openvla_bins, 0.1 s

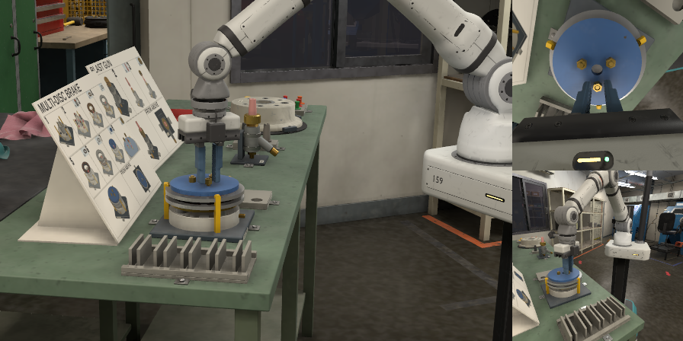R -92 11 1659, -2 97 26, 91 -9 41, 20. Base. Camera 545, 2 -97 -25

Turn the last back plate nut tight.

128 128 128 129 93 119 46 128 128 128
